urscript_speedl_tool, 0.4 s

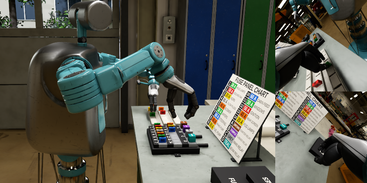R 144 313 967, 0 100 0, 100 0 7, 27, tips 15 26 124, 21 68 126, 4 68 125. L 85 498 1625, 1 99 -17, -6 17 98, 15, tips 15 -32 124, 21 -61 125, 4 -62 125. Base. Camera 559, 0 24 97, 100 -1 0

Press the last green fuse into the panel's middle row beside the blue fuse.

speedl(in_tool([0.000, 0.000, 0.000, 0.00, 0.00, 0.00]), a=5) # right
rq_move(183) # right
set_thumb([0.000, 0.000, 0.000]) # right
set_index([0.000, 0.000, 0.000]) # right
set_middle([0.000, 0.000, 0.000]) # right
speedl(in_tool([-0.001, 0.003, 0.024, 0.00, 0.00, 0.00]), a=5) # left
rq_move(219) # left
set_thumb([0.000, -0.002, 0.000]) # left
set_index([0.000, 0.003, 0.000]) # left
set_middle([0.000, 0.003, 0.000]) # left
set_base([0.000, 0.000, 0.000])
